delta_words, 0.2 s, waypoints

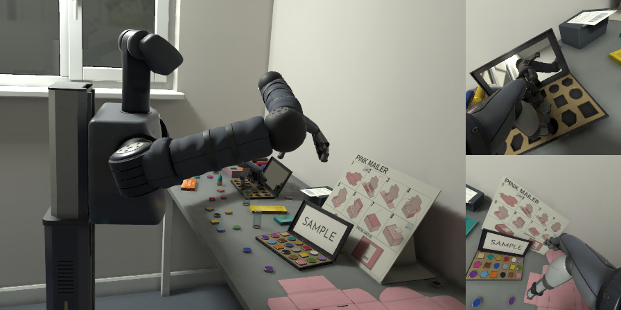R 215 341 1401, 0 100 0, 99 0 12, 96, tips 15 -12 123, 21 106 124, 4 106 125, -13 107 122, -28 104 102. L 127 649 2025, 10 97 -22, -96 4 -26, 18, tips 17 -23 107, 17 -68 108, 6 -44 70, -10 -40 63, -21 -40 57. Base. Camera 659, 2 24 97, 100 -6 0

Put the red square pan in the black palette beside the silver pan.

R right 0 L open 3t499501500i499496500m500500503r500500501l500500502
